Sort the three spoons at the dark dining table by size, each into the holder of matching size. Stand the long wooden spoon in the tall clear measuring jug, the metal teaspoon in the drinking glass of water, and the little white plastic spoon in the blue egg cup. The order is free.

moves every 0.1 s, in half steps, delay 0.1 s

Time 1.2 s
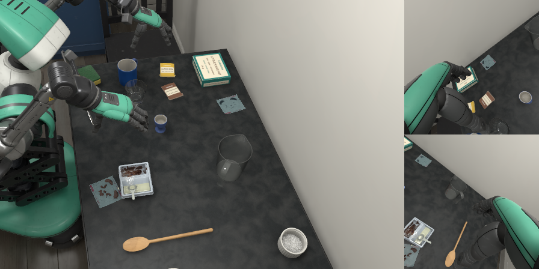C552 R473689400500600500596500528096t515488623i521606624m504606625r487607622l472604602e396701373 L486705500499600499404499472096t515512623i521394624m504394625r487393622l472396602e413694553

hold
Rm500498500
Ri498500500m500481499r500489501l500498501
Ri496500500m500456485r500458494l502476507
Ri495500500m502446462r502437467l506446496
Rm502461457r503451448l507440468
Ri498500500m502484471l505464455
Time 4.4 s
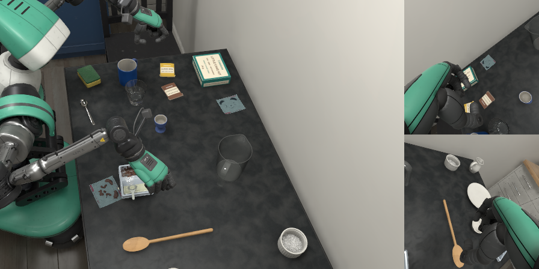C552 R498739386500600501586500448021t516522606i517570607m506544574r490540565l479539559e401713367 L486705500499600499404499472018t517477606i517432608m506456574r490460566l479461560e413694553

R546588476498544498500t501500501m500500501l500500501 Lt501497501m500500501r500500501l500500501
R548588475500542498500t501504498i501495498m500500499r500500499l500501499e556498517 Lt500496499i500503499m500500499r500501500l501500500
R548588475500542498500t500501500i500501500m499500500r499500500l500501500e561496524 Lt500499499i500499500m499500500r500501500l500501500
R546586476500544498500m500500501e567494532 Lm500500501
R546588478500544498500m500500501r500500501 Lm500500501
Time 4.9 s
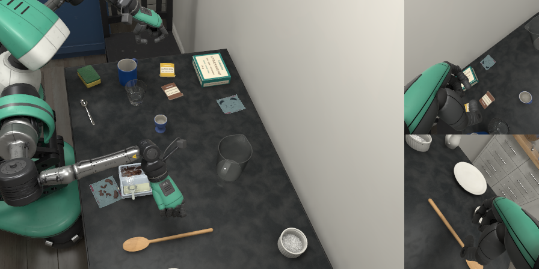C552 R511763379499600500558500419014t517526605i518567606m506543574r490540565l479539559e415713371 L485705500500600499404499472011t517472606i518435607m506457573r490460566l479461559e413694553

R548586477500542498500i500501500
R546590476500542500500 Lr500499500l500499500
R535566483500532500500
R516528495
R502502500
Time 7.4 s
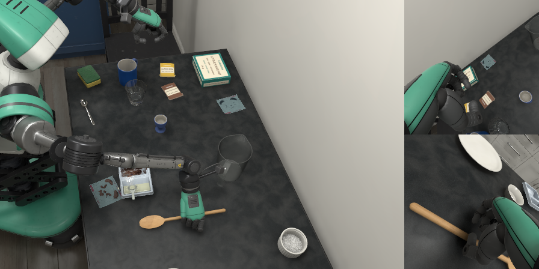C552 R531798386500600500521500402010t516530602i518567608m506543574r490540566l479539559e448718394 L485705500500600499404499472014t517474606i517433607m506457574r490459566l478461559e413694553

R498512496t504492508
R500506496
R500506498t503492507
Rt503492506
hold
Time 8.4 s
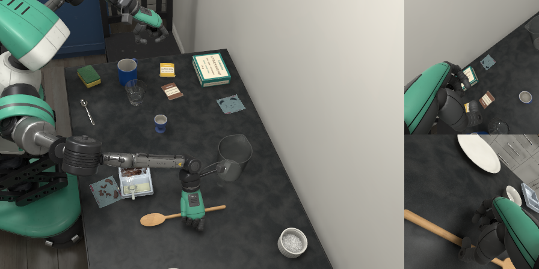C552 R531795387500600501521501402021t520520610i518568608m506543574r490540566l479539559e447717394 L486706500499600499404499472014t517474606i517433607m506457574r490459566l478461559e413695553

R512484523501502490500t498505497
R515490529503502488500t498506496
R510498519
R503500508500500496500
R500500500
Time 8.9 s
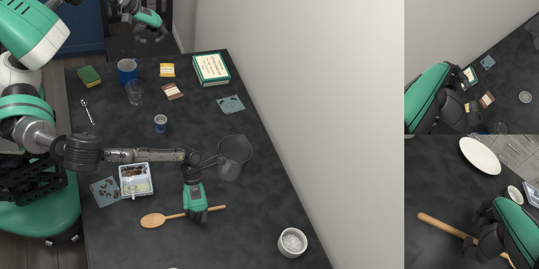C552 R534793392507600502520500402016t518525607i518568608m506543574r490540566l479539559e447715396 L485705500499600499404499472014t517474606i517433607m506457574r490459566l478461559e413694553

hold
hold
hold
R501516508502496498500i500499500
R501530514502492498500t499502499i500496499m500500499r500500499l500501500
R501536512500494498500t500501500i500499500m500500501r500501500
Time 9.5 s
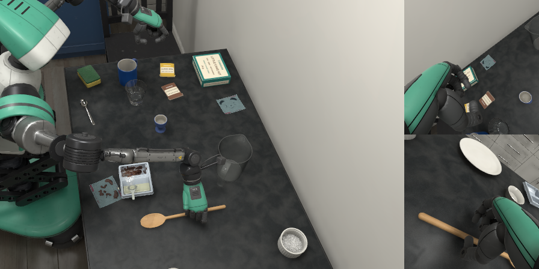C552 R534794392509600502521500402016t517525607i518568608m506543574r490540566l479539559e447715395 L486705500499600499404499472014t517474606i517433607m506457574r490459566l478461559e413694553

R501530508t500502499i500498499m500501500
R500518504t500501500i500501500m500500501
Ri500501500
Ri500502501r500499500
Rt500499501
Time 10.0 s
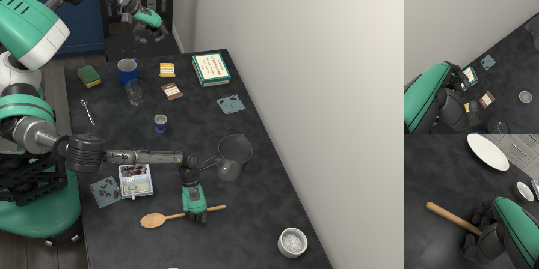C552 R534800394510600502523500403012t517528605i518566607m506543575r490540566l478539559e449717396 L485705500500600499404499472014t517474606i517433607m506457574r490459566l478461559e413694553

R500504498t501502501i500498501
Rt501504501i500496501
hold
Rt500503500i500495500
Rt500502500i500495500
Rt500502500i501495500
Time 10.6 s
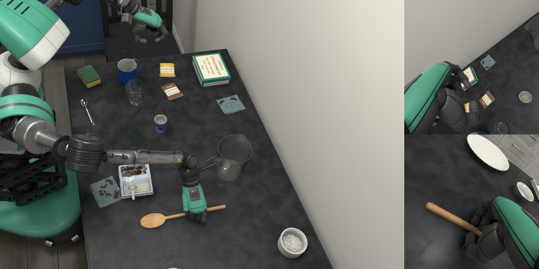C552 R535800394510599502523500403006t517532606i518561608m506543575r490540566l478539559e449717396 L485705500499600499404499472014t517474606i517433607m506457574r490459566l478461559e413694553

Rt500502501i500495501
Rt500503501i500496501
Rt500501499i500498499m500500499
Rt501507496i501494495m500500497r500501498l501500498
Rt502512493i503489492r500500497
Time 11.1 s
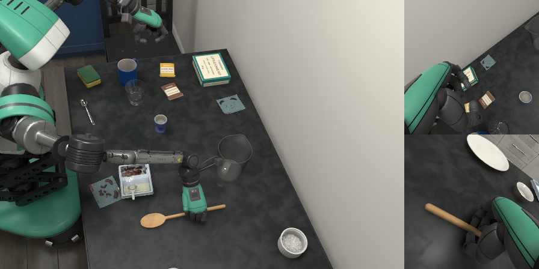C552 R535800394510599502523500403002t517533606i519557607m506543574r490540566l479540559e449717396 L485705500500600499404499472014t517474606i517433607m506457574r490459566l478461559e413694553

Rt502513493i503488493m500500497r500500497l501500497
R500500500t501513494i500487494m500500497r500500497
R498488500m500500497r500500497l500500498
R498472500t503513494m500500497r500500497l500500498
R500454500i502487492m500500497r500500497l500500498
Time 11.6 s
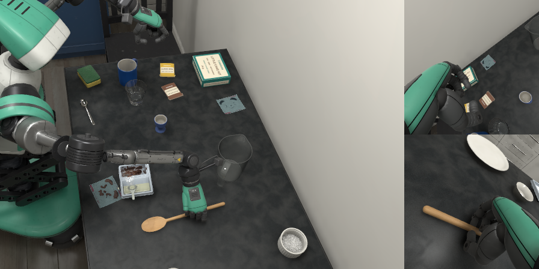C552 R534799394509600502523500403000t517535605i520556607m506543569r490540561l479540555e448717396 L486706500499600499404499472014t517474606i517433607m506457574r490459566l478461559e413694553

R500440502
R501426506500496496500m500500497r500501497l500501498
R503416512499494494500
R506414526501488490500e478464498
R512416539503482486500m500501498r499501499l500501499
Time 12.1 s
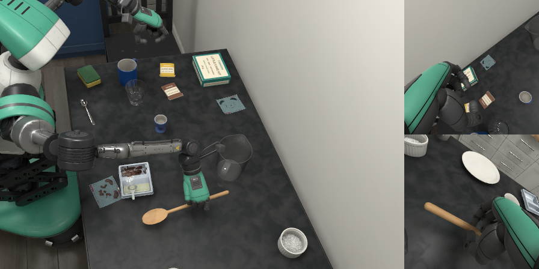C552 R535780396513599503527499404000t517535605i519556607m506543565r491541557l479541552e444711394 L486705500499600499404499472014t517474606i517433607m506457574r490459566l478461559e413694553

R517420551502478482500
R519422556504476478500
R520424558506474475500m500501499r500502499
R520426558508472475500
R520426558508472477500
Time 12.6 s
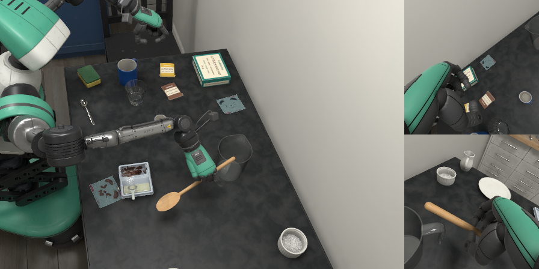C552 R542757413532594513549495413000t517535605i519556607m506545562r490543556l478542551e437703392 L486705500499600499404499472014t517474606i517433607m506457574r490459566l478461559e413695553

R520426558510472477500
R522424558510472477500
R522426558512472479500
R521426556514472479500
R521426556514474479500
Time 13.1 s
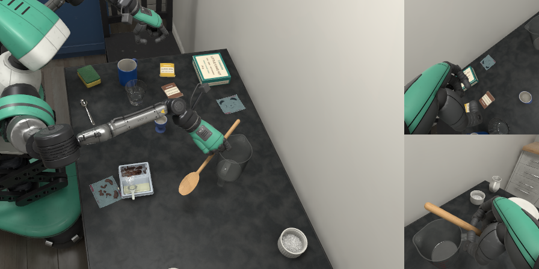C552 R548738428544585530567491426000t517535605i519556607m506545562r490543556l478542551e434702391 L486705500499600499404499472014t517474606i517433607m506457574r490459566l478461559e413695553

R524426558516474478500
R524428560516472480500
R526434560518470480500
R526442564520468480500
R528454568524468482500
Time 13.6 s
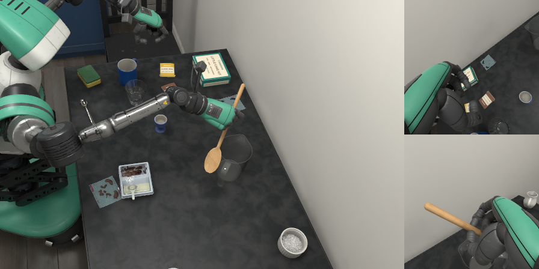C552 R555719445548569554582487444000t517535605i519556607m506545562r490543556l478542551e436702392 L486705500499600499404499472014t517474606i517433607m506457574r490459566l478461559e413695553

R531466571526466481500
R535478577528464481500
R535486573529466483500
R522494544519478490500
R507498513
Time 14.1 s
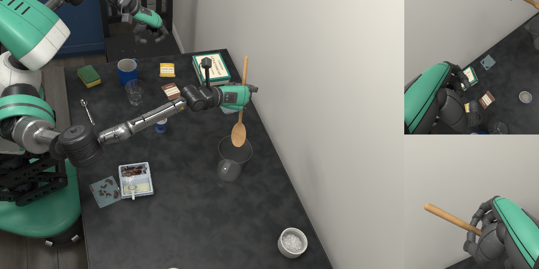C552 R563711465536547581593483468000t517535605i519556607m506545562r490543556l478542551e446710398 L486706500499600499404499472014t517474606i517433607m506457574r490459566l478461559e413695553

hold
hold
hold
R500502500
R500502500
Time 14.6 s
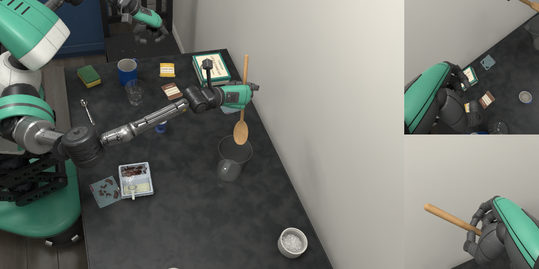C552 R563710465536545582593483469000t517535605i519556607m506545562r490543556l478542551e448712399 L486705500499600499404499472014t517474606i517433607m506457574r490459566l478461559e413694553

hold
hold
R495528494504500500500
R493558491508500501500
R493572487508500501500
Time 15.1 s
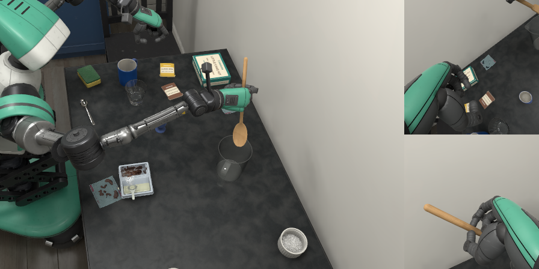C552 R563717464536543583593484468000t517535605i519556607m506545562r490543556l478542551e447714396 L485705500499600499404499472014t517474606i517433607m506457574r490459566l478461559e413695553

R495572484506500501500
R497574484
R499578486
R500578484
R502576484
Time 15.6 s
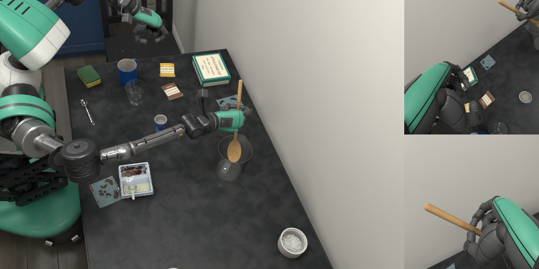C552 R562735461535541584594486468000t517535605i519556607m506545562r490543556l478542551e446719392 L486705500499600499404499472014t517474606i517433607m506457574r490459566l478461559e413695553

R500570484
R499562488
R501550490
R501536492
R499518494
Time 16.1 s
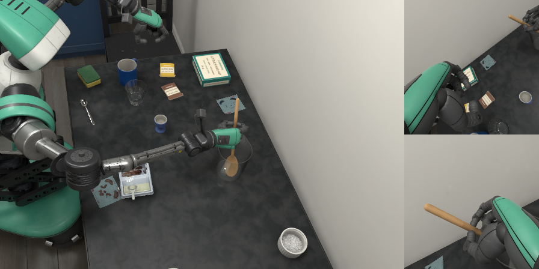C552 R563752457535541584594486468000t517535605i519556607m506545562r490543556l478542551e447726389 L486705500499600499404499472014t517474606i517433607m506457574r490459566l478461559e413695553

hold
hold
hold
R500500500
hold
R500500502502498500500t501507497i501493496
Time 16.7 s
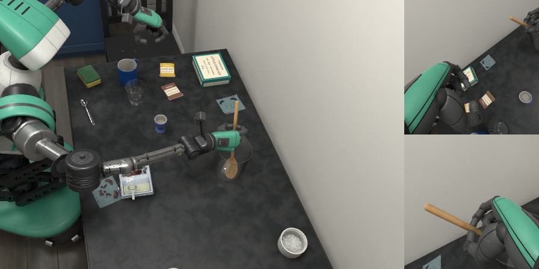C552 R563754456535541584594486468000t517535605i519556607m506545562r490543556l478542551e447728389 L486706500499600499404499472014t517474606i517433607m506457574r490459566l478461559e413695553

R500498502502496500500t499500500i500499500
R500500498500496502500t500499500i500501500
R500498498500496502500t500498500i500501500
R500498498500496502500t500497500i500501499
Rt500497501i500502499
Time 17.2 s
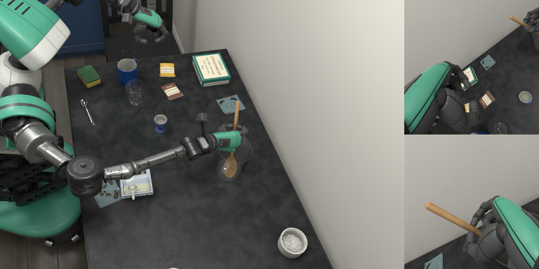C552 R563754457532541586595487471004t517533606i519558608m506545562r490543556l478542551e448735388 L486705500499600499404499472014t517474606i517433607m506457574r490459566l478461559e413695553

R498498500t500492500i499510499m500499504r500498503l500499502
Rt500492501i499510500m500498507r500497504l501497503
Rt500496500m500499508r500498506l501498505
Rm500500506
Ri499501500m500500505l500499503
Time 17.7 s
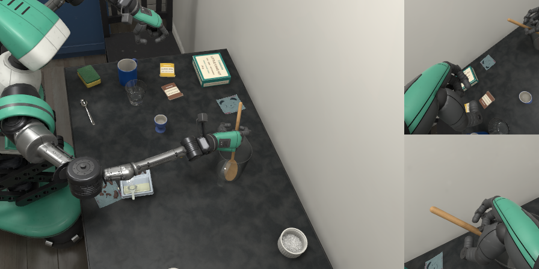C552 R563754456531541586595487471016t517525607i518568607m506544570r490540561l479539556e448735388 L486705500499600499404499472014t517474606i517433607m506457574r490459566l478461559e413695553

R498496502r500500502l500500502
Rr500500502l500500502
Rr500500502
Rr500500502l500500501
hold
R498496496t500502500i500498500
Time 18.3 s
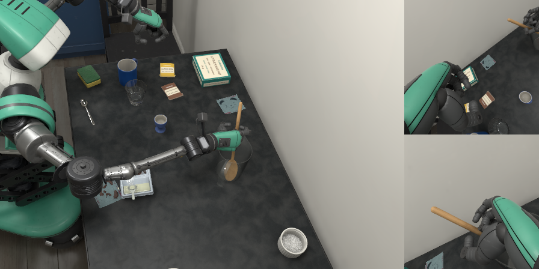C552 R563753457531541586595487471016t517525606i517569607m506543574r490540565l478539559e447735388 L486705500499600499404499472014t517474606i517433607m506457574r490459566l478461559e413695553

R492488483500502498500t500503499
R485480467500504498500t500501500
R476474458496504498500t500502499i500497499
R470472455494502501500t500506498i501494497m500500497r500500497l501501498
R457482454486498503500t501500500i500499500m500500501r500500501l501500500
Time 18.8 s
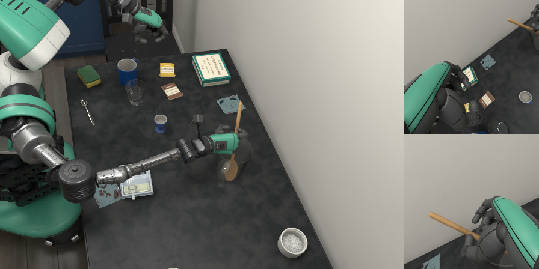C552 R559749449534542584594486469012t517528606i517566607m506543574r490540566l478539559e443733383 L486705500499600499404499472014t517474606i517433607m506457574r490459566l478461559e413695553

R443496453478494506500t500498501i499502501m500500501r500500501
R431508454473490509500i499503502
R423520455467488511500l500500501
R419528455463488512500
R417530456463486512500
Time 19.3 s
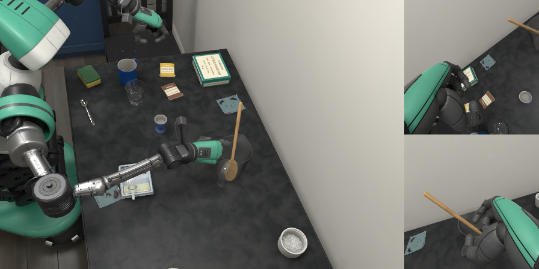C552 R542752437525562574597487479013t517528606i517567608m506543574r490540566l479539560e430734372 L486705500499600499404499472014t517474606i517433607m506457574r490459566l478461559e413695553

R417532456463486512500
R417532456461486510500
R417532456461486508500
R417532456461486508500
R415532456461486508500e452528482
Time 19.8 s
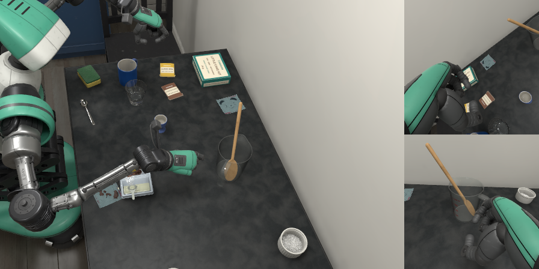C552 R517762423511588547599490495013t517528606i517567608m506543574r490540566l479539560e414744364 L486705500499600499404499472014t517474606i517433607m506457574r490459566l478461559e413695553

R416534458461486508500e448526485
R416534458460486506500
R415536456460486506500
R415534456460486504500
R416534458460486504500
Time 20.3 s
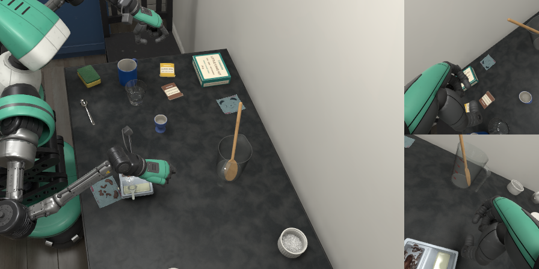C552 R496771411503598517600495508013t517528606i517567608m506543574r490540566l479539560e401751361 L486706500499600499404499472014t517474606i517433607m506457574r490459566l478461559e413695553

R416536458460486504500e432524500
R420534459462488502500
R449520475476492502500
R481506492
hold
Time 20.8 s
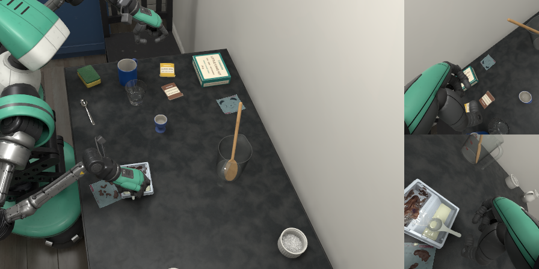C552 R478778401502599489598500518013t517528606i517567608m506543574r490540566l479539560e384759362 L485705500499600499404499472014t517474606i517433607m506457574r490459566l478461559e413694553

hold
R500524500500500500500t500502500i500498500
R500548500t500503500i500497499l500500499
R500552500t500502500i500498500l500501500
R500544500t500503499i500497499l500500499
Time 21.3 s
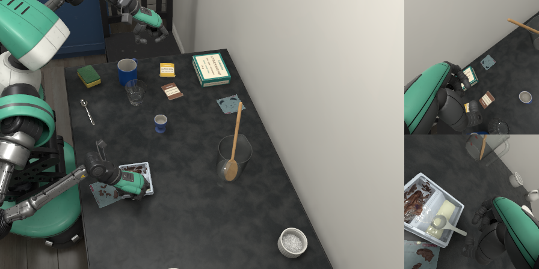C552 R478785401501599489598501518010t517530606i518565607m506543574r490540566l479539559e383759362 L485705500499600499404499472014t517474606i517433607m506457574r490459566l478461559e413694553

R500536502t500500501i500500501l500500501
R498528502t500499500
R498516500i500501500
Rt500499500
hold
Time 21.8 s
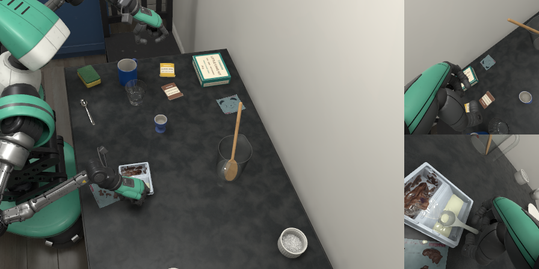C552 R478793402501599489598501518009t517530606i518564608m506543574r490540566l478539560e380760363 L486705500499600499404499472014t517474606i517433607m506457574r490459566l478461559e413694553

Rl500500499
Rt500503500i500497500
Rt500505500i500495500
hold
Ri500495500
Ri500495500
Rt500502500i500495500
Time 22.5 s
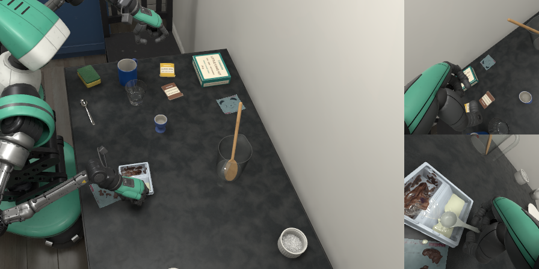C552 R478793402501599489598501518002t517534606i518559608m506543574r490540566l478539559e380760363 L486705500499600499404499472014t517474606i517433607m506457574r490459566l478461559e413694553

Rt500502500i500495500
Rt500499500i500499500
Rt501500498i501498498m500500499r500500499l501500499
Rt501501498m500500497r500500497l501501498
Rt500503499i500497499l501500497
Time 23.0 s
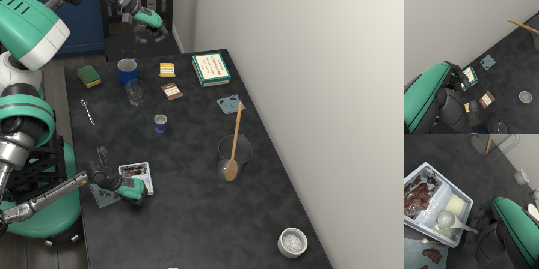C552 R478793402501599489598501518000t517534606i519555608m506543574r490540566l478539559e380760363 L486705500499600499404499472014t517474606i517433607m506457574r490459566l478461559e413694553

Rm500500497r500500497
Rm500500497r500501498l500500498
Rt500502499r500501498
Rt500503499i500499500l500501499
hold
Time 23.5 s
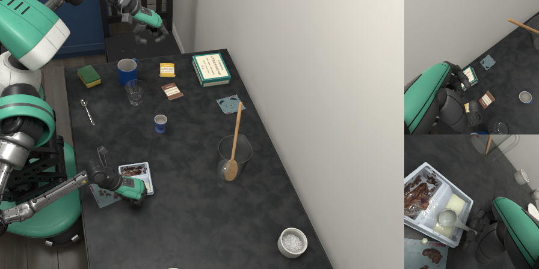C552 R478793402501599489598501518000t517536606i519553607m507543569r490541561l479540555e380760363 L486705500499600499404499472014t517474606i517433607m506457574r490459566l478461559e413694553

R500486502i500498500
R503468506498498500500
R508456517496494498500
R511452533494490499500t500502500i500498499
R517454555490482497500
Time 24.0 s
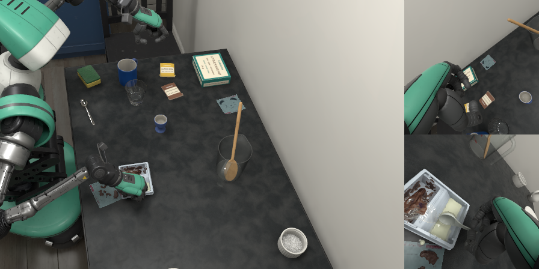C552 R479787403502599488598500520000t517537606i519552608m507543568r490541561l479540555e383759362 L485705500499600499404499472014t517474606i517433607m506457574r490459566l478461559e413694553

R525462574485476495500
R528470588481472494500
R531474595481470492500
R531474597483470490500
R529476598483470490500
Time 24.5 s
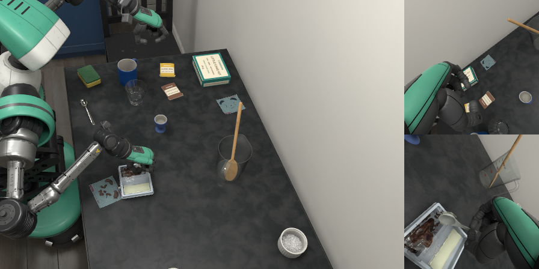C552 R486777423511596475591501542000t517538606i519552608m507543568r490541561l479540555e405749361 L486705500499600499404499472014t517474606i517433607m506457574r490459566l478461559e413694553

R529478598483468488500
R529478598483468486500
R529478596485468485500e579454547
R529478596487468485500e571464550
R529480596487468485500
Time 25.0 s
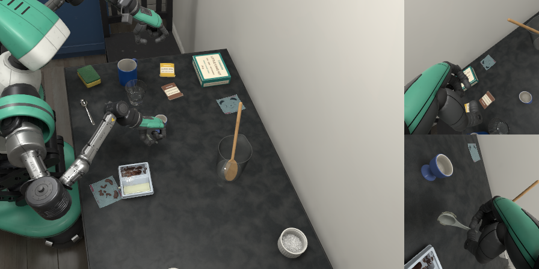C552 R495771449530589465575501566000t517538606i519552608m507543568r490541561l479540555e429733371 L486705500499600499404499472014t517474606i517433607m506457574r490459566l478461559e413695553

R531478595488468483500
R529482594488468481500
R529484594488468481500e548476562
R523490568493476487500e532488543
R511496531e514498519
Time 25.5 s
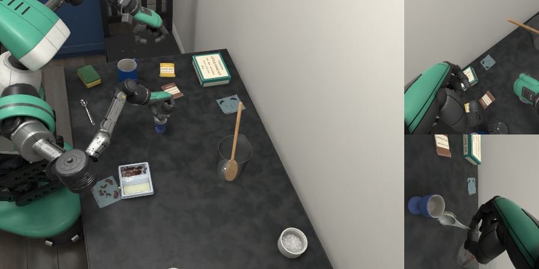C552 R505766475553578467553501585000t517538606i519552608m507543568r490541561l479540555e445724388 L485705500499600499404499472014t517474606i517433607m506457574r490459566l478461559e413695553

R502498504
hold
hold
R500500498500498498500
hold
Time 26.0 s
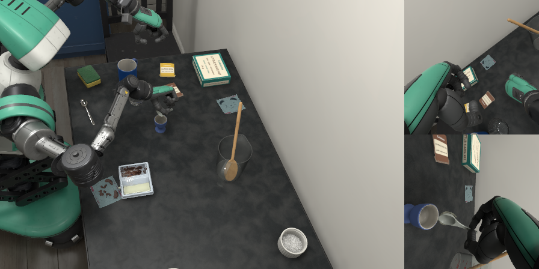C552 R506765479556576469549500587000t517538606i519552608m507543568r490541561l479540555e447724390 L485705500499600499404499472014t517474606i517433607m506457574r490459566l478461559e413695553

hold
R496508502497502490500
R492516505492502477500
R491524507489500473500
R490526505492500475500
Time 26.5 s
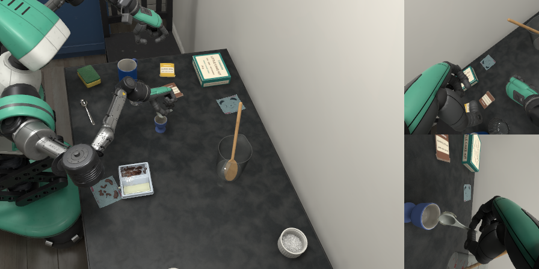C552 R506767479563570466548499587000t517538606i519552608m507543568r490541561l479540555e448724391 L486705500499600499404499472014t517474606i517433607m506457574r490459566l478461559e413695553

R494528503494500480500
R496532502497500488500
R500532500
R500532500
R500520500
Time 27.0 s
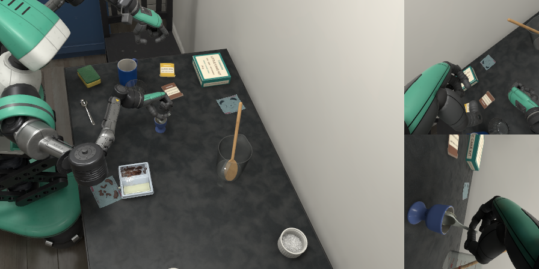C552 R505775479572558463548496588000t517538606i519552608m507543568r490541561l479540555e450727394 L486705500499600499404499472014t517474606i517433607m506457574r490459566l478461559e413695553

hold
R498500500
hold
hold
R500498500498502500500
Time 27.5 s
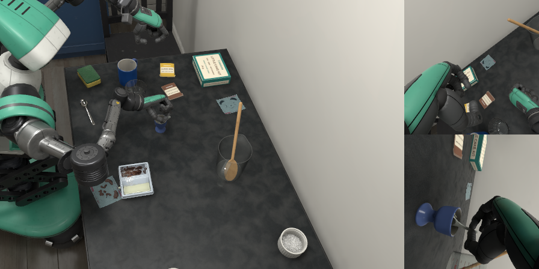C552 R505777479572559463548496588000t517538606i519552608m507543568r490541561l479540555e451728394 L486705500499600499404499472014t517474606i517433607m506457574r490459566l478461559e413695553

R500498500496504500500t500501500i500499500
Rt500499500i500501500
Rt500498500i500502500
Rt500497500i500502500
Rt500497500i499503500
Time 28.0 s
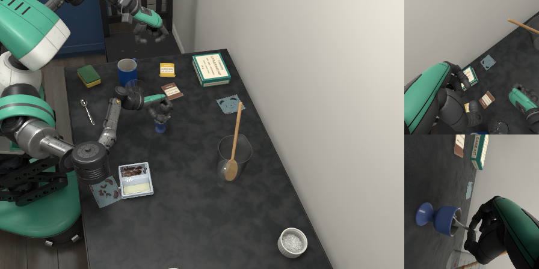C552 R505777479571558461550498587000t517537606i519553608m507543568r490541561l479540555e451727395 L486705500499600499404499472014t517474606i517433607m506457574r490459566l478461559e413695553

Rt500493501i499509500m500500502r500500502l500500502
Rt500490501i498514500
Rt500491500m500500502
Rt500496499m500500504r500500502l500500502
Ri500502500
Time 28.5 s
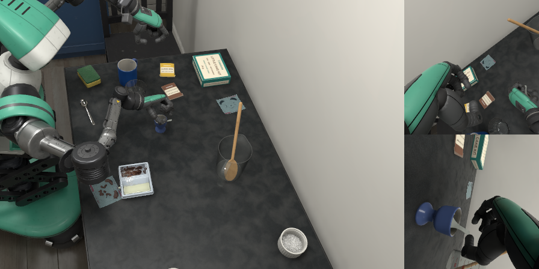C552 R505777479571558461550498587014t517526607i517567608m507543570r490541563l479540557e451727395 L486705500499600499404499472014t517474606i517433607m506457574r490459566l478461559e413695553

R498498502r500500502 L496502502500504500500
R487486507502498500500l500499501e500504502 L485524507500526500500
R473472513r500499501 L473546517500548500500
R471464513 L468558523500558500500e493544597
R478454506l501500501 L466558521500562500500
